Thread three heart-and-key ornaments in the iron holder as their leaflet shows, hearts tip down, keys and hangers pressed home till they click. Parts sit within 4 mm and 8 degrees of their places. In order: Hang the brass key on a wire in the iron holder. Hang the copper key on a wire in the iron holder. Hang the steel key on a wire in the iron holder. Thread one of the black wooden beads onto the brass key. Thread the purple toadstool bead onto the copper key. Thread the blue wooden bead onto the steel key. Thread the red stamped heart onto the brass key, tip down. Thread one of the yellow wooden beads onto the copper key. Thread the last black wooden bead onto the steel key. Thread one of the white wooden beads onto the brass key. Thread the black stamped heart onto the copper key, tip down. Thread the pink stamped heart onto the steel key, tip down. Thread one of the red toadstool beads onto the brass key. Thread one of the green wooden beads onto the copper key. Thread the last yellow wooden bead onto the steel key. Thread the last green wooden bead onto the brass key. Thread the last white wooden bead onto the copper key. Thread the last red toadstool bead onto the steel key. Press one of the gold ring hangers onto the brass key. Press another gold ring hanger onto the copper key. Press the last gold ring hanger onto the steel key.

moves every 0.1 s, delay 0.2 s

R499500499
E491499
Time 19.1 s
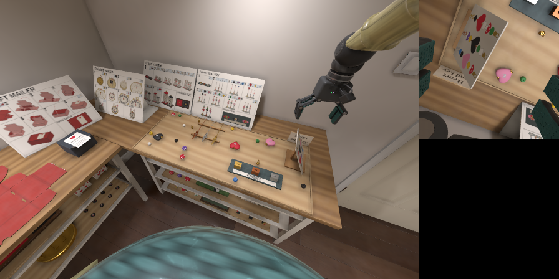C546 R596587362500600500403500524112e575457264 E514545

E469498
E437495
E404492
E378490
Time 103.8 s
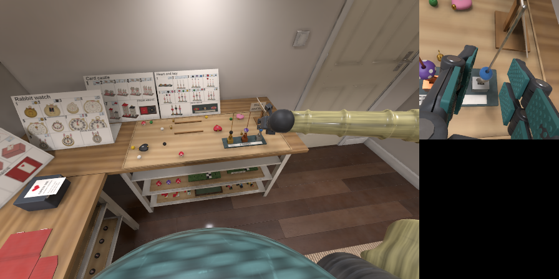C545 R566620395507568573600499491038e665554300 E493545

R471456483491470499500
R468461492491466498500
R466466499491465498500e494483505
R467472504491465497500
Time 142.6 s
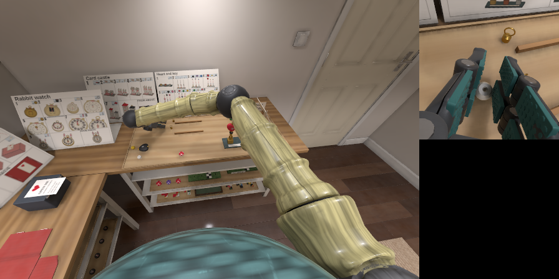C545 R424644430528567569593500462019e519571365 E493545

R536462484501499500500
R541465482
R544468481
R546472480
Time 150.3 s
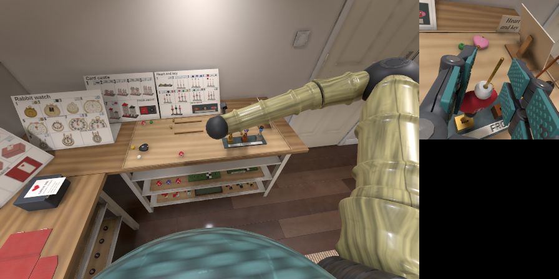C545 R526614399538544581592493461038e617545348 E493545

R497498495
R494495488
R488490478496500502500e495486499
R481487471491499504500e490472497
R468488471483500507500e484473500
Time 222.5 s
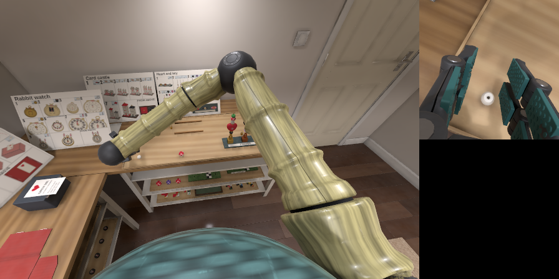C545 R402638372478567570595500530037e518545361 E493545

hold
hold
R501501500
hold
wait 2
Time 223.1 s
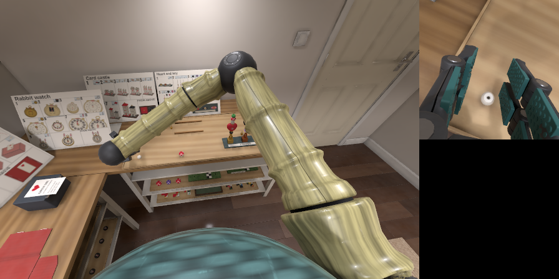C545 R403638372477567570595500531037e518545361 E493545

R504506503
R508513505501500500500
R507523504
R504529502
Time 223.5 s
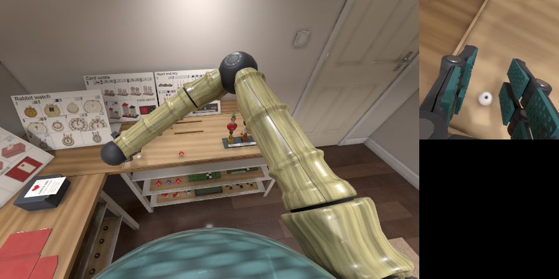C545 R404640373477567570595500531037e519545361 E493545

R502525500
R501516500
R501508499
hold
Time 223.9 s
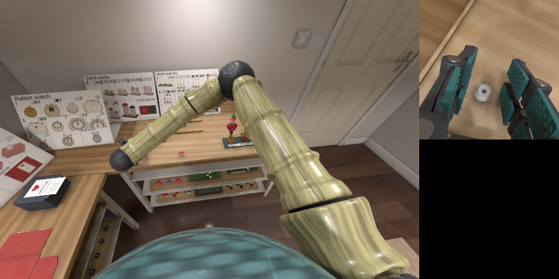C545 R405650374477567571595500531037e519552362 E493545

hold
hold
R500500500500500500477
hold
R500501500
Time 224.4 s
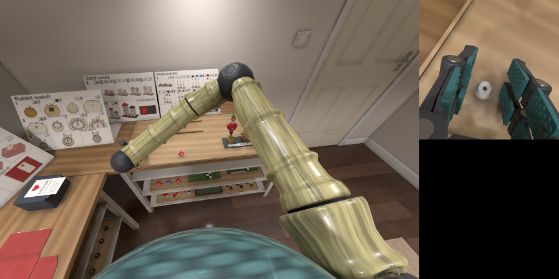C545 R405651373477567571595500531037e518553363 E493545

hold
hold
R500501500500500500493
R500498500500500500504
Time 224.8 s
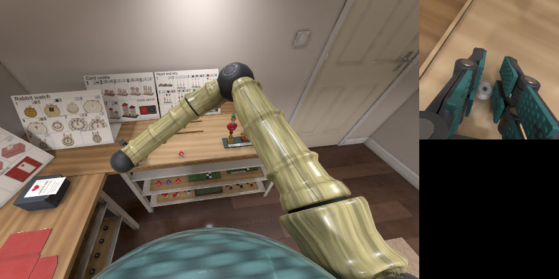C545 R405651374477567571595500531019e518553363 E493545

R500491500
R503481500500501500500
R508470501500502500500
R520464503500504500500
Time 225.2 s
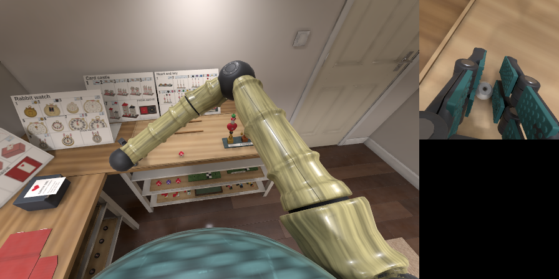C545 R406648373477567571595500531019e519551362 E493545

R535463504499506500500
R546466506499507500500
R551470508500507499500
R554475508500507499500
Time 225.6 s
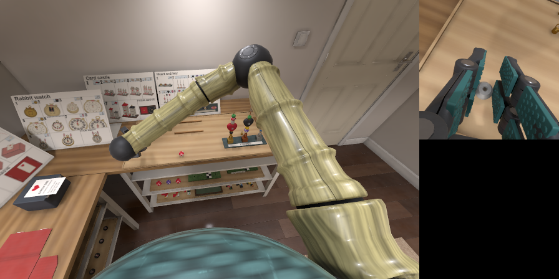C545 R420630375482567572597501523019e533538362 E493545

R555479508500507499500
R557482509500507499500
R558483509500506499500
R558484509500506500500
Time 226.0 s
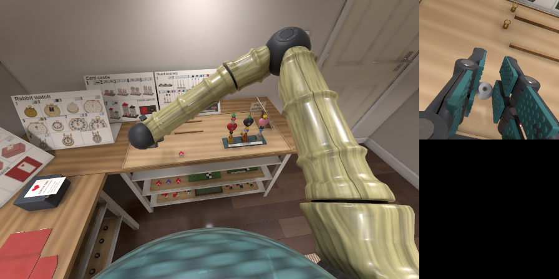C545 R440621378489567573599500515019e549531361 E493545

R558485509500505500500
R559486510500505499500
R559487510500505499500
R559488510500504499500
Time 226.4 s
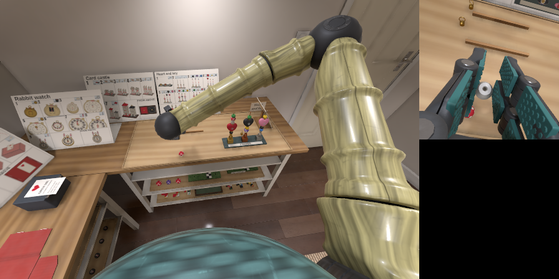C545 R466613382494567574600500508019e574526357 E493545

R559488510500504499500
R559488509501504500500
R558488509501504500500
R558487510500504499500
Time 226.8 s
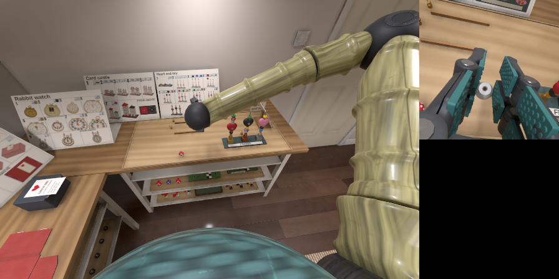C545 R491607386499567574600500502019e599523348 E493545

R558487510500504499500
R558487510500504500500
R558487510500504500500
R554488509500504499500
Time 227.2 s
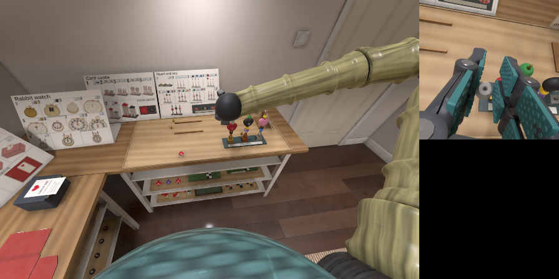C545 R517601390503566575600500497019e625524333 E493545

R548489509500505499500
R537492508500505499500
R524495506500504500500
R512499504500503500500
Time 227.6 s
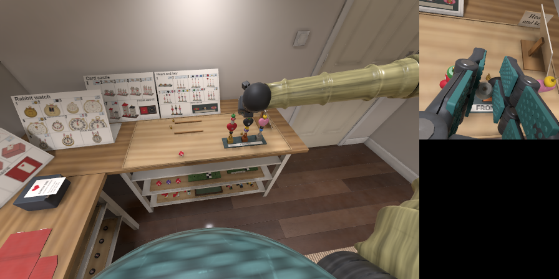C545 R539595394507567574600500490019e645529317 E493545

R504500502
hold
hold
hold
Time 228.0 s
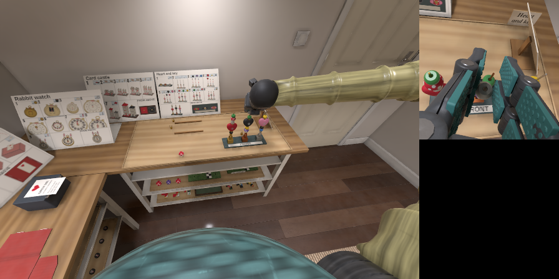C545 R544594396510567574599500487019e649530312 E493545

hold
hold
R499501499
hold
R499501500
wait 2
R502501504
R505501510
R508502516500500501500
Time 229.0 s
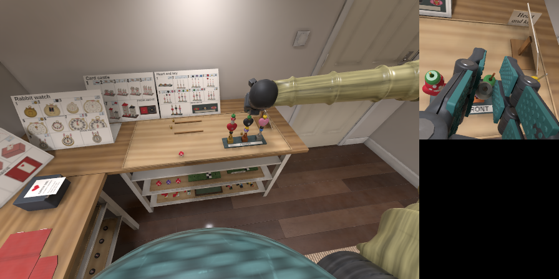C545 R544595395510567574599500487019e649530313 E493545

R509503518500500502500
R506505514
R503507507500500501500
R501508502
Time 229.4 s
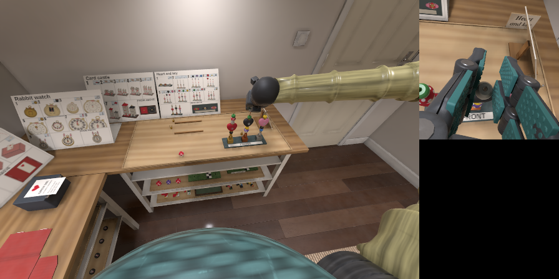C545 R547595402509567574599501487019e650532312 E493545

R500508500
R500507499
R499506499
R499504500
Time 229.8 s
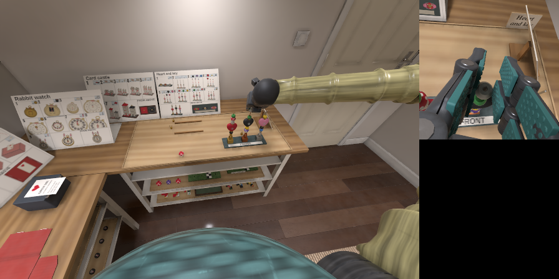C545 R548598404508567574599502487019e650533313 E493545

hold
hold
R500507500
R500512500
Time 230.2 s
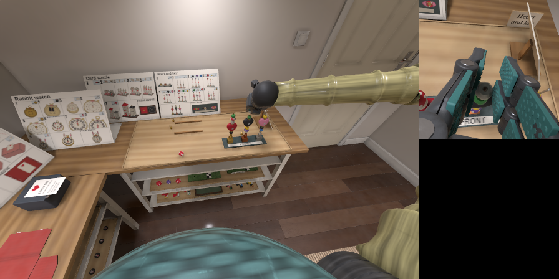C545 R548599404508567574599502487019e650534313 E493545

R499512500
R499509499500500500518
hold
R500502500
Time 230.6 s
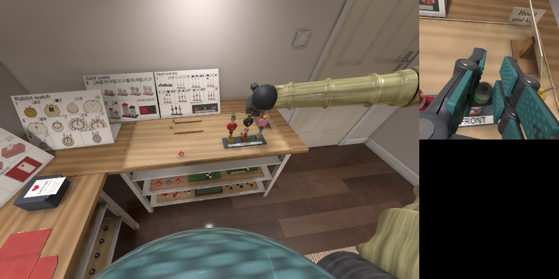C545 R548603404508567574599502487019e650535314 E493545

hold
hold
hold
R499496495
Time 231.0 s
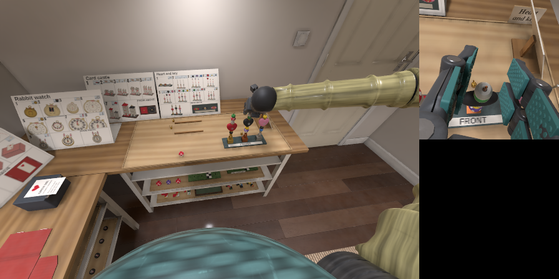C545 R548604404508567574599502487038e650535314 E493545

R498491489
R495484481
R490481475
R477485471e491486504
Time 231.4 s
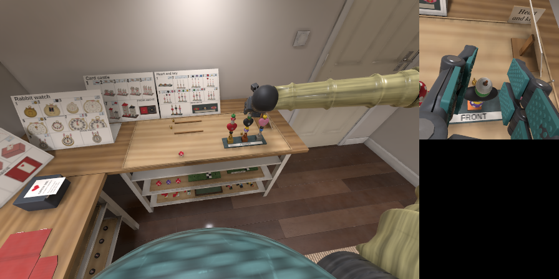C545 R548601400508567574599503487038e651535313 E493545

R463492470500499499500e478481517
R452503474e463477530
R446510479500499499506
R443516484
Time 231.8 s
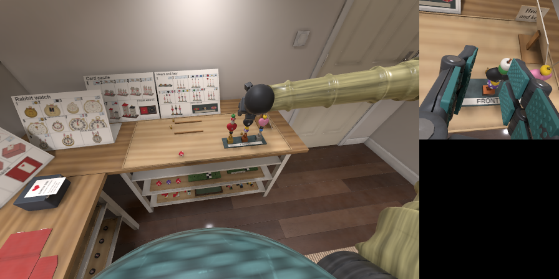C545 R536595388508567574599502488038e646529315 E493545

R443520487500499500500
R444523490
R445525492500498500500
R446527494
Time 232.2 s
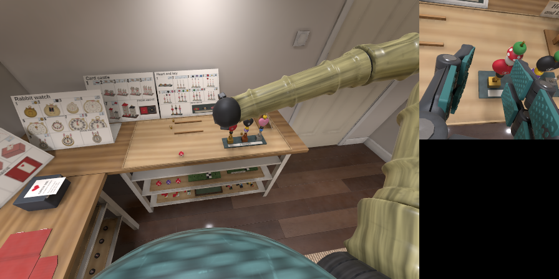C545 R512603381508566574599501489044e623521333 E493545

R448529495500498500500e442511532
R449531497500498500500
R449533498500497500500
R450534498500497500500
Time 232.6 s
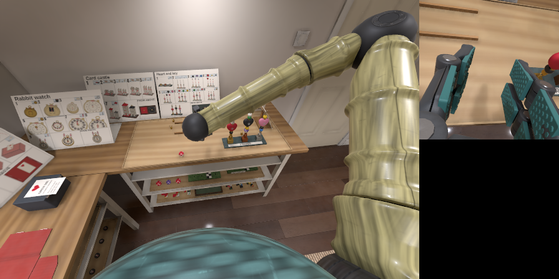C545 R489614379507566575600500491044e595523350 E493545

R452535498
R458533499499498500500
R466530500499497500500
R477522500
